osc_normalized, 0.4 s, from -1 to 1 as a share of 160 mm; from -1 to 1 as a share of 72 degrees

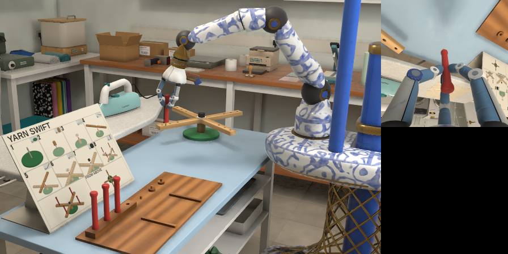R 562 275 1010, 24 14 -96, 3 99 15, 10, tips 0 -11 146, 13 9 146, -10 7 146. Base. Camera -319 1783 1465, 44 -85 -30, -89 -46 2

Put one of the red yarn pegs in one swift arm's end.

[0.261, -0.659, 0.048, 0.001, 0.009, -0.133, 1.00, 0.000, 0.000, 0.000, 0.000, 0.000, 0.000, 0.000, 0.000, 0.000, 0.000, 0.000, 0.000]
